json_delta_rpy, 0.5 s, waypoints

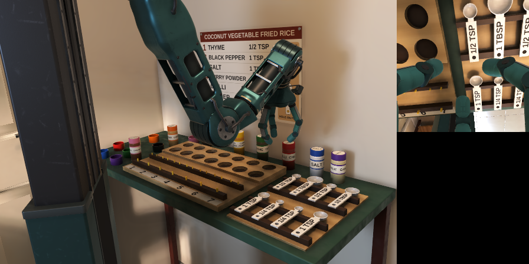R 393 251 165, 0 0 -100, 2 -100 0, 51, tips 0 -34 153, 29 17 153, -29 17 153. Base. Camera 109 -698 479, 6 96 -28, 99 -8 -7

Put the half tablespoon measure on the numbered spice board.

{"arm": {"position": {"x": 115.9, "y": -135.3, "z": -90.0}, "rotation": {"roll": -0.1, "pitch": -0.4, "yaw": 31.5}, "thumb": {"thumb_x": 0.0, "thumb_y": 0.2, "thumb_z": 0.0}, "index": {"index_x": 0.0, "index_y": 0.6, "index_z": 0.1}, "middle": {"middle_x": 0.0, "middle_y": 0.6, "middle_z": 0.1}}, "base": {"forward": 0.1, "left": 0.0, "turn_left": 0.0}}
